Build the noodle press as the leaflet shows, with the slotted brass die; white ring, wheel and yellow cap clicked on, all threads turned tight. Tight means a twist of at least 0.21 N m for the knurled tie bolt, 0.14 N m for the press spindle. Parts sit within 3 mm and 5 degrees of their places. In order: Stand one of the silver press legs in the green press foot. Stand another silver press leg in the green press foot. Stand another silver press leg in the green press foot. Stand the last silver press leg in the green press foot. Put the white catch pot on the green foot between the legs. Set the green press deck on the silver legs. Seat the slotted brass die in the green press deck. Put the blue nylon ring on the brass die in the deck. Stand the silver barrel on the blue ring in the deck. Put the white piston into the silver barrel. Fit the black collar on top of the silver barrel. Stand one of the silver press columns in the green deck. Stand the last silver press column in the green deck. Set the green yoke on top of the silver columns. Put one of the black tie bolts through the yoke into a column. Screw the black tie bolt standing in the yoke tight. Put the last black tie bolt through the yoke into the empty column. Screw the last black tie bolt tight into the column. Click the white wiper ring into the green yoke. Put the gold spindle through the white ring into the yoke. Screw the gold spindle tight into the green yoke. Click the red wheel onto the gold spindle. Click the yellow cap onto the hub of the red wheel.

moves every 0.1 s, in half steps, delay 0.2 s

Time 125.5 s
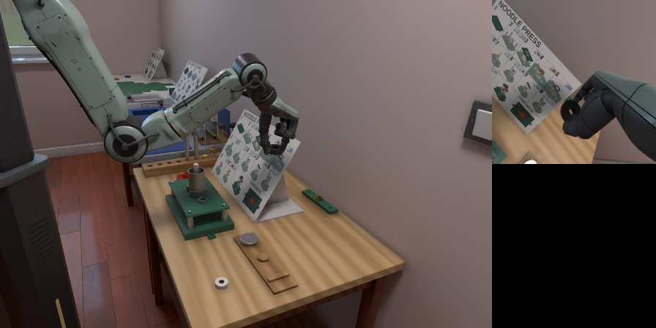C523 R519585490501600500573499568030t519522648i519589650m508554576r486551568e425573453

R403468513500472502500
R402474521501472504500
R401480527499472504500
R403486531499472504500
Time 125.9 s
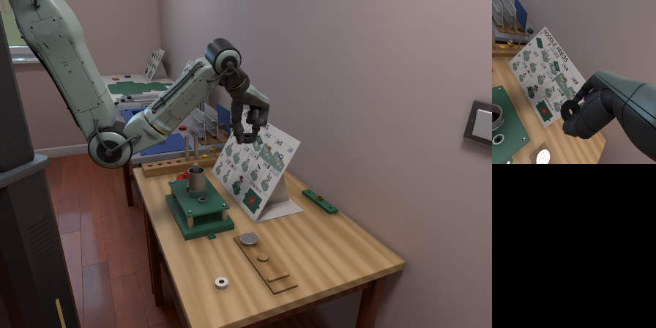C523 R497578492502600500558499582030t519522648i519589650m508554576r486551568e416575452

R404498535501472504500
R408518535500472502500
R419544531500472502500
R435566527502472502500
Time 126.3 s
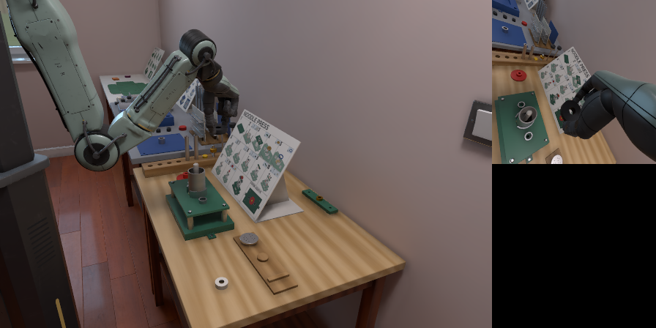C523 R476577499501600500540500592030t519522648i519589650m508554576r486551568e406577451

R456586518502472502500
R475590509500476502500
R490578503500482502500
R498558500502488502500
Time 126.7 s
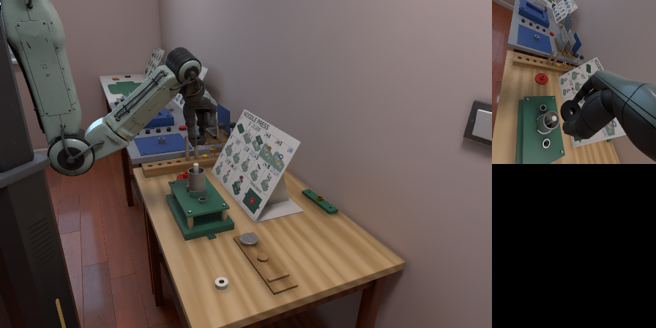C523 R464592504501600500520500598030t519522648i519589650m508554576r486551568e392579447

R500532500
R500512500
hold
hold
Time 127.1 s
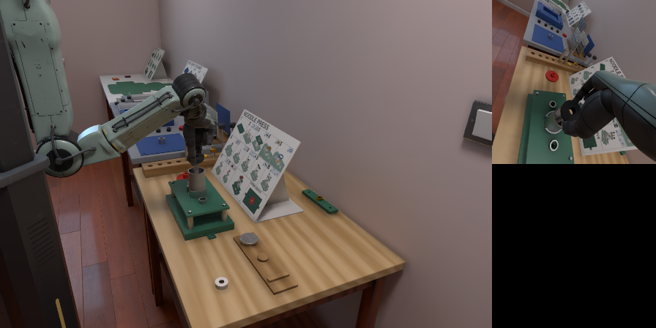C523 R463602504499600500513500599030t519522648i519589650m508554576r486551568e390579446

R500500500
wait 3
R500502500
R502508500500500502500
R502510500
R500510500
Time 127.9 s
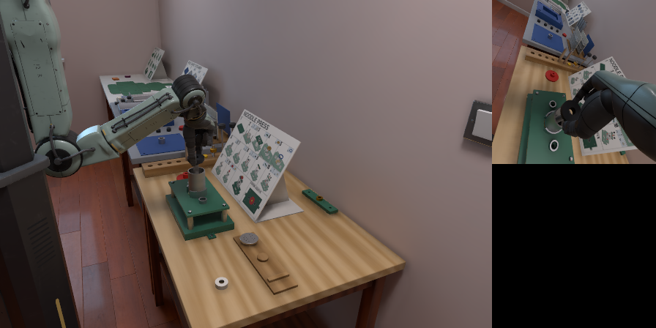C523 R463603504500600500513500599030t519522648i519589650m508554576r486551568e390579446

R500510498
R500510498
R500512500
R500512500
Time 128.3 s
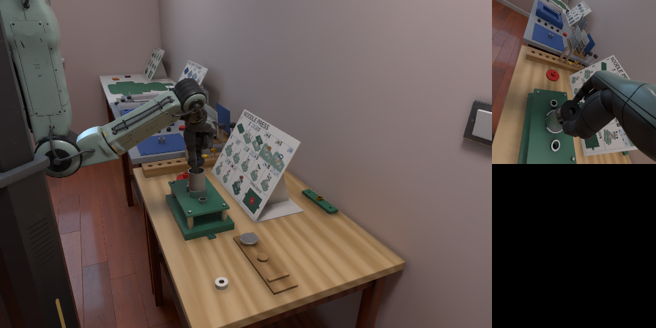C523 R463606504499600501513500599030t519522648i519589650m508554576r486551568e389578446

R500510500
R500510500
R498512500
R498512500
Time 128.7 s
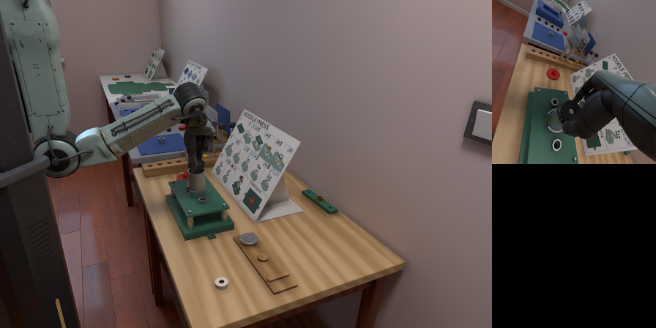C523 R463608504499600501513500599030t519522648i519589650m508554576r486551568e388578446

R500510500
R500510498
R500510498
R500508500
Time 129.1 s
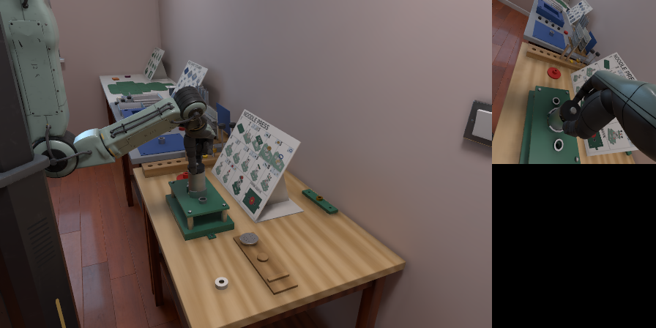C523 R463611504499600501513500599030t519522648i519589650m508554576r486551568e387578446

hold
hold
Rt502510499i501490499
R500500500500498500500t501504500i501496500
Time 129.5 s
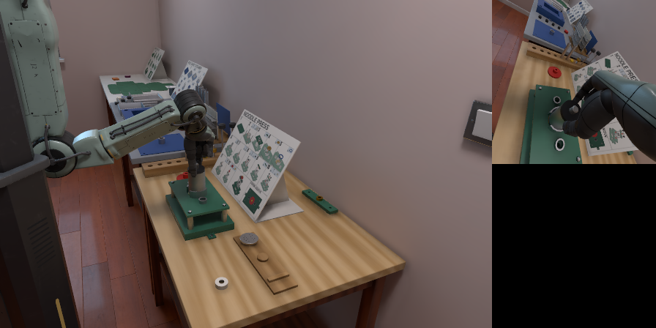C523 R463612504499600501513500599030t519522648i519589650m508554576r486551568e387578445

R500498500t500499500i500501500
R500494500500500500500
R500480500500502500500t500499500
R501464504i500501500
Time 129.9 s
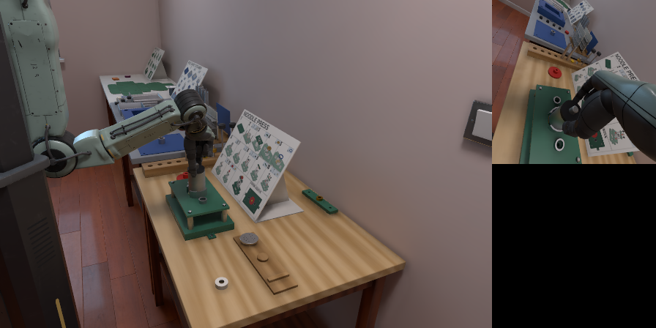C523 R463612504499600501512499599033t519521648i519591650m508554576r486551568e387578445

R495452523t500498500i500502500
R490448544t500494500i500506500m500499503r500499503
R483460571t500495500m500498508r500499506
R478478592500500500500m500498509r501499506
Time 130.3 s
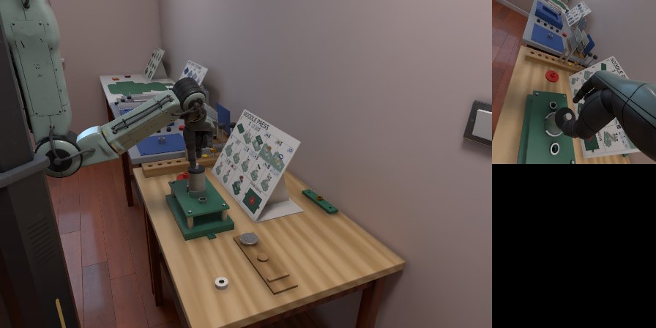C523 R462602509499600500513500599037t519518649i519594650m508554577r486551568e391579447

R475494600m500500508r501499507
R475504600m500501506r500499506
R475508600r500499505
R475510600
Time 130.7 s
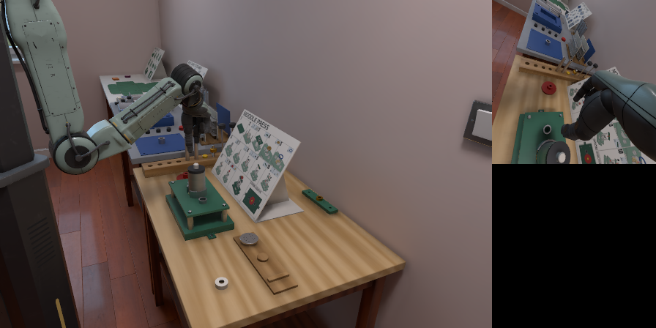C523 R457600530499600499513501599041t519515649i519597650m508552587r487549577e397578452

R475510602
R475512602
R475512600502500498500
R475512600
